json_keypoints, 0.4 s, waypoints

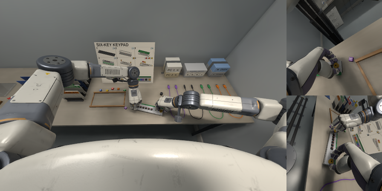R 369 -119 51, 0 -1 -100, 48 88 -1, 22, tips 15 28 125, 24 65 125, 6 65 126, -10 40 66, -21 40 59. L 413 66 40, 0 1 -100, 99 14 0, 22, tips 16 -28 125, 24 -66 125, 6 -65 125, -10 -40 66, -22 -39 59. Base. Head 0 58. Camera 119 1 629, 53 0 -85, 0 -100 0
{"right": {"points": [368.4, -118.0, 170.6, 358.7, -137.2, 50.8, 378.6, -100.6, 50.5], "thumb": [14.6, 28.3, 124.6], "index": [23.7, 64.8, 125.4], "middle": [6.3, 65.1, 125.6], "ring": [-10.2, 40.2, 66.1], "little": [-21.2, 39.5, 59.1]}, "left": {"points": [413.4, 65.8, 160.3, 434.0, 69.4, 40.3, 392.2, 63.5, 40.4], "thumb": [15.5, -28.1, 124.8], "index": [23.5, -65.7, 125.5], "middle": [6.0, -64.9, 125.0], "ring": [-9.9, -40.3, 65.8], "little": [-21.7, -38.9, 59.4]}, "base": [0.0, 0.0, 0.000], "head": [0.001, 1.013]}

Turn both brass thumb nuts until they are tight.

{"right": {"points": [369.3, -118.3, 157.7, 364.0, -138.8, 37.8, 374.9, -98.6, 37.7], "thumb": [14.0, 28.3, 124.7], "index": [23.7, 64.1, 125.1], "middle": [6.3, 65.0, 125.6], "ring": [-10.2, 40.2, 65.6], "little": [-21.0, 39.8, 58.9]}, "left": {"points": [413.0, 66.3, 159.2, 433.6, 69.0, 39.1, 391.8, 62.7, 39.3], "thumb": [15.4, -27.9, 124.8], "index": [23.6, -65.7, 125.5], "middle": [5.9, -64.8, 125.0], "ring": [-10.0, -39.9, 66.3], "little": [-20.9, -39.5, 59.5]}, "base": [0.0, 0.2, 0.000], "head": [0.002, 1.013]}
